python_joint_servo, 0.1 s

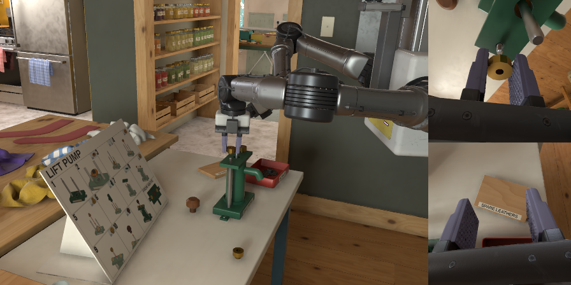R joints 112 41 -126 134 39 -86 -59, 494 -213 213, 75 -25 -62, -32 -95 0, 57. L joints 101 30 -103 98 98 -81 156, 533 109 207, 0 0 -100, -100 2 0, 27. Torso joints 304. Base. Camera 534 1226 617, 4 -94 -33, -100 -5 3
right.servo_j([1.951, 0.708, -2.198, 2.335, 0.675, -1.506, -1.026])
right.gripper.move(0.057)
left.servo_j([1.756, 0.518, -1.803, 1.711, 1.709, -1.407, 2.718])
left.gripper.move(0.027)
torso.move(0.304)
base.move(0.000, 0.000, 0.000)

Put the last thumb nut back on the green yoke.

left.servo_j([1.731, 0.514, -1.813, 1.712, 1.684, -1.387, 2.725])
left.gripper.move(0.000)
